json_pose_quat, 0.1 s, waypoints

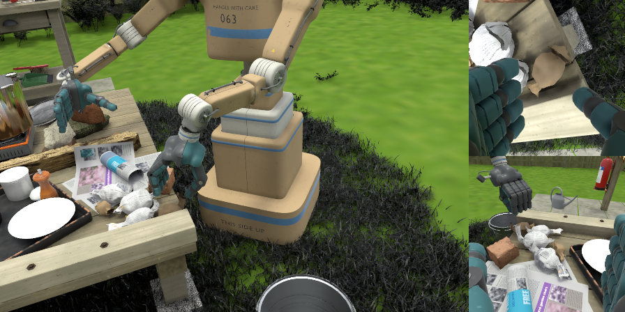R 485 -488 678, 57 80 -19, 82 -58 3, 156, tips 0 -96 181, 43 93 184, 14 93 184, -14 93 184, -43 93 184. L 633 -33 548, 14 -32 -94, -24 91 -34, 66, tips 0 48 181, 43 -44 183, 14 -44 183, -14 -44 183, -43 -44 183. Camera 1421 563 1217, -77 -38 -51, -40 91 -7
{"right": {"position": [0.485, -0.488, 0.678], "rotation": [0.281, -0.680, -0.364, -0.572], "gripper": 0.156, "thumb": [0.000, -0.096, 0.181], "index": [0.043, 0.093, 0.184], "middle": [0.014, 0.093, 0.184], "ring": [-0.014, 0.093, 0.184], "little": [-0.043, 0.093, 0.184]}, "left": {"position": [0.633, -0.033, 0.548], "rotation": [0.046, -0.133, 0.975, -0.169], "gripper": 0.066, "thumb": [0.000, 0.048, 0.181], "index": [0.043, -0.044, 0.183], "middle": [0.014, -0.044, 0.183], "ring": [-0.014, -0.044, 0.183], "little": [-0.043, -0.044, 0.183]}}

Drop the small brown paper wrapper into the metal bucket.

{"right": {"rotation": [0.280, -0.680, -0.364, -0.572]}, "left": {"position": [0.630, -0.048, 0.495], "rotation": [0.049, -0.138, 0.974, -0.172], "thumb": [0.000, 0.048, 0.180]}}
